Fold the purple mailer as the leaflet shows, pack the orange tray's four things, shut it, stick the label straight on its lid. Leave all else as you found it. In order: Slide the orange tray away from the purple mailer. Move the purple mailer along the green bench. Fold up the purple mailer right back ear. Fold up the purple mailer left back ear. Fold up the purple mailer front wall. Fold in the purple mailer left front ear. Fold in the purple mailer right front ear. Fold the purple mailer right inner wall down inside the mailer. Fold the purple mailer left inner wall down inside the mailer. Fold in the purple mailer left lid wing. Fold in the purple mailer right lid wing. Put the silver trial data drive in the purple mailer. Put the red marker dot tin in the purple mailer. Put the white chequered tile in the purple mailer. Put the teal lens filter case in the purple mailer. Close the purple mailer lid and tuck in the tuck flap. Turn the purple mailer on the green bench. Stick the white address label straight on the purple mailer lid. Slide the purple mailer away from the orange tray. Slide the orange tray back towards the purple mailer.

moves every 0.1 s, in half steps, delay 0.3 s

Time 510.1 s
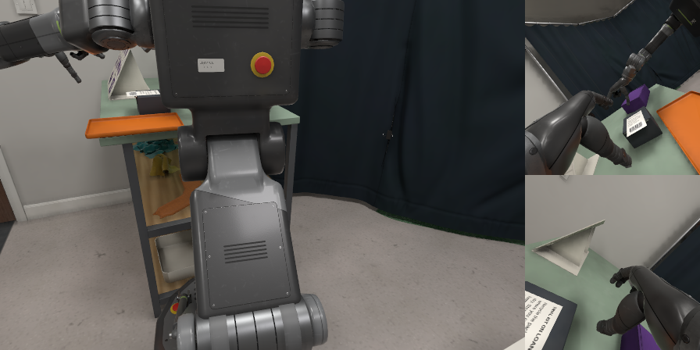C526 R416545569485587548473450582076t515501624i524592625m506592625r490540566l479539560e510514530 L355537530561574528432567469096t515512623i523396625m506398625r490460566l479461559e349515448

R608484515491470489500t500510500i500488500m500489500e635480534 L504502499t500493501i500505501m500503500
R637480523487464487500t500512500i500487500m500488500e665468528 L515528505t500487501i500511501m500509500
R636480521487462487500t500511500i500488500m500488500e660462510 L525558510t500484501i500514501m500512500e513542513
R629482518488462486500t500510500i500495500m500495500e649460493 L528572513t500487500i500512500m500512500e518556517
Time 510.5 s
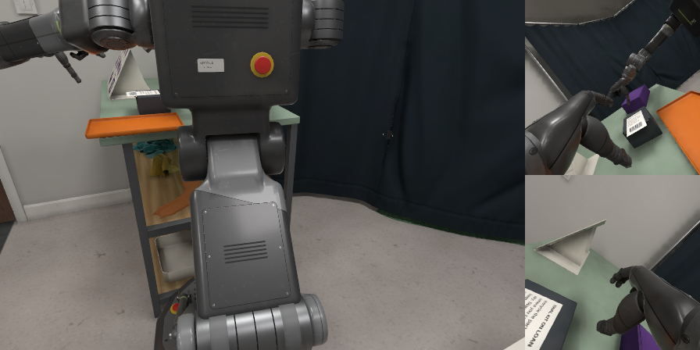C526 R419545569485588546469452582074t515502624i524591625m506591625r490540566l479539560e515513531 L355537530561574528433567469096t515512623i524394624m506394625r490460566l479461559e349515448

R628482516487462484500t500503500i500496500m500495500e640456480 L534572516t500487500i500511500m500512500e519558518
R628484516486464485500t500502500m500497500e631456469 L545560521t500486500i500511500m500512500e520550513
R632486519486464485500m500498500e618456461 L553548523500502500500t500485500i500512500m500512500e521542510
R633490520486462485500t501507499i499496500m500496499r500500498l500500499e600462456 L538526514i500512500m500512500
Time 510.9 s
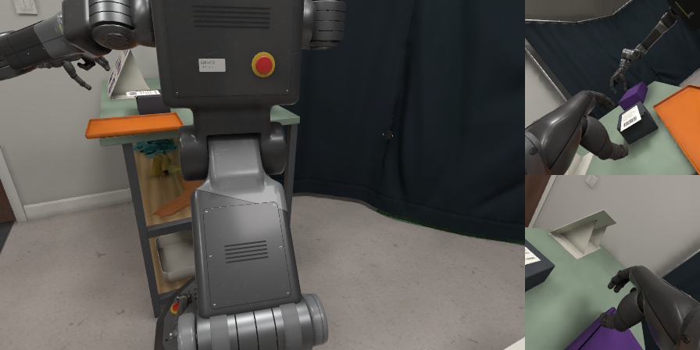C526 R447542573483592534444462574046t515516625i524576625m506577625r490540566l479539560e549506534 L359547532561574528432567469074t515496624i524409626m506405625r490460566l479461559e351522449

R633492520487462487500t500502500i500499500m500499500r499500500l500499500e587474455 L517508503t500498500i500505500m500512500
R630494520488464489500t500507499i500497499m500496499r500500499l500500499 Lt500499500i500505500m500505500
R627500519488464486500t500498500i500502500m500501500r500500501l500500501 Lt500499500i500503500m500504500
R627498519487462484500t500498500 Lt500497500m500500499
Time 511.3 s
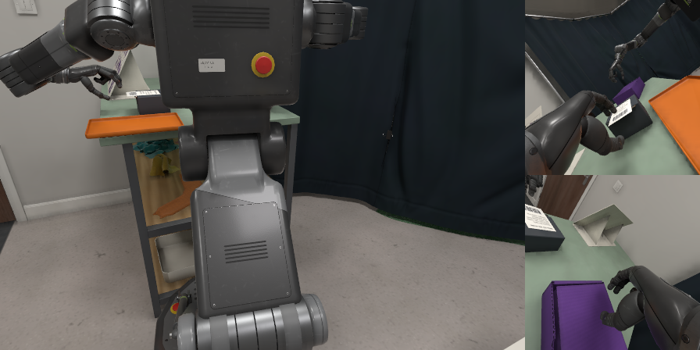C526 R477540577487597519420479556038t515520624i523573625m506573625r490540565l479539559e578496524 L368558536561574527432567469041t515479624i524425626m506422625r490460566l479461559e355530452

R627502519486462485500 Lt500499500m500502500
R629502518487464487500 Lt500497500i500503500m500502500
R621502516487466487500e504498495 Lt501491498i500505499m500505499r500499498l500499499
R576500510492478491500 Lt500499500i500499500m500501500r500499500l500500501
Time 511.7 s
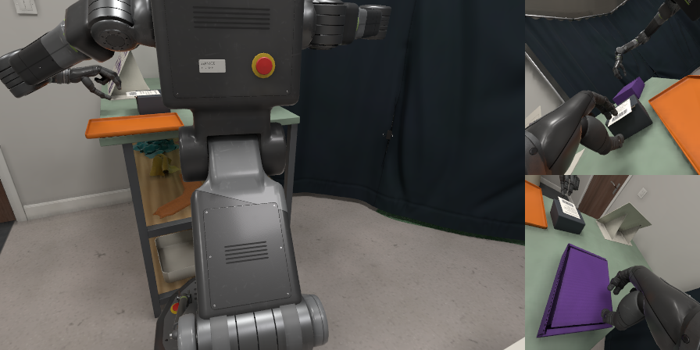C526 R501540581493599509408490537038t515521624i523574625m506573625r490540566l478539560e586498518 L368558536561574527432567469036t515479624i524428626m506427625r490460566l479461559e355530451

R527496501 Lt500502500i500498500l500500501
Lr500500501
hold
L504498499
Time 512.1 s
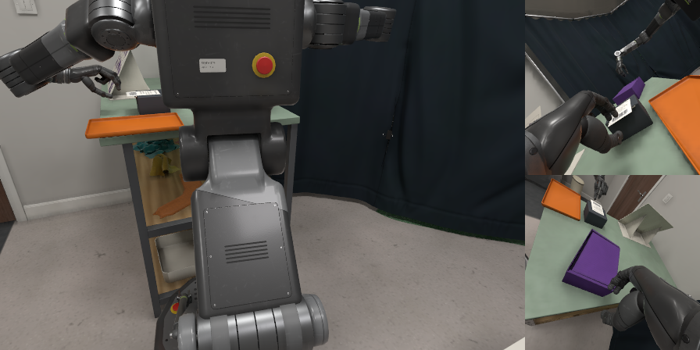C526 R524541584499600501401499516040t515519624i523574625m506574625r490540566l478539560e588498517 L368558536561574527432567469027t516473623i524432625m506431624r490459565l479461558e355530451

L525504510
L548510521
L555508526
L550502522
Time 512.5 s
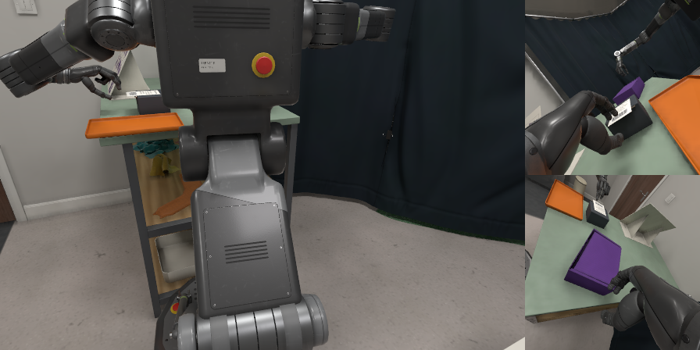C526 R524541584500600500401500516040t515519624i523574625m506574625r490540566l478539560e588498517 L368558536561574527432567469033t515477624i524429625m506429625r490459566l479461560e355530451

R502498499 L531498511
hold
hold
Lt500498500i500503500m500502500
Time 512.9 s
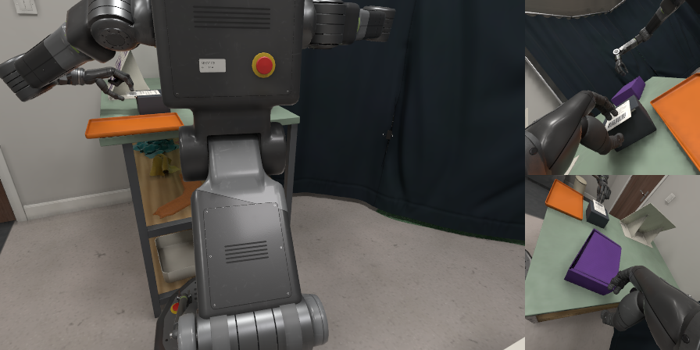C526 R524541584500600500401500516040t515519624i523574625m506574625r490540566l478539560e588498517 L379560541561574527432567469033t515477624i524429625m506429625r490459566l479461560e357533453

Lt500495500i500505500m500504500
Li500505500m500504500
L502498499t500496500i500505500m500504500
Lt500497500i500505500m500504500
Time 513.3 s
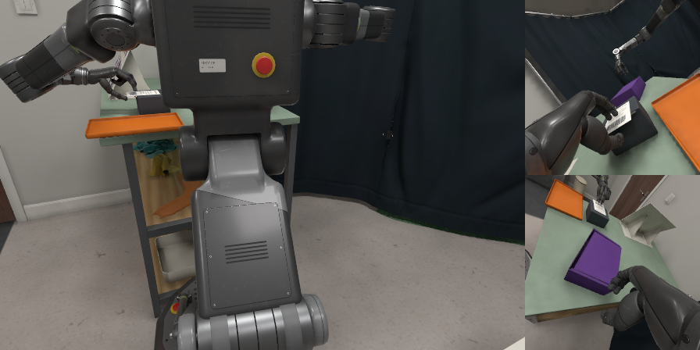C526 R524541584500600500401500516040t515519624i523574625m506574625r490540566l478539560e588498517 L380560541561574527432567469033t515477624i524429625m506429625r490459566l479461560e357533452

Lt500497500i500505500m500504500
Lt500497500i500505500m500504500
Lt500497500i500505500m500504500
Lt500496500i500505500m500504500
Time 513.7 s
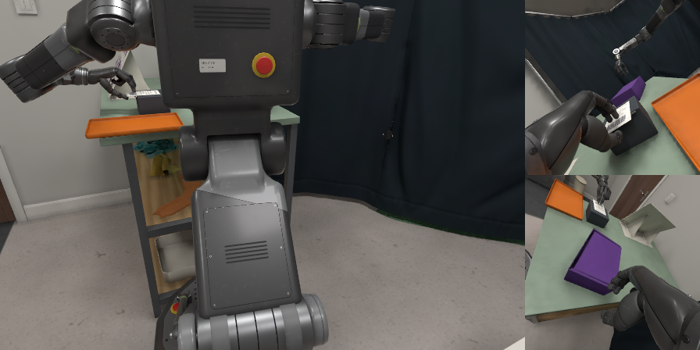C526 R524541584500600500401500516040t515519624i523574625m506574625r490540566l478539560e588498517 L380560542561574527432567469022t515472624i524436625m506435625r490459566l479461560e357533452

Li500505500m500504500
Lt500496500i500506500m500504500
Lt500496500i500501499m500504500
Lt500495500i500500499m500504500
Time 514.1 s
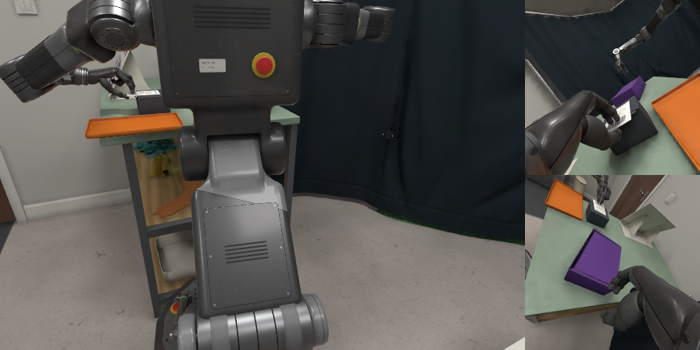C526 R524541584500600500401500516040t515519624i523574625m506574625r490540566l478539560e588498517 L380560542561574527432567469012t515468624i524442626m506440625r490459566l479461560e357533452

Lt500496499i499504499m500501500
Lt500492497i499507499m500503498r500500498l500499499
Lr500500497l501499498
Ll501500497
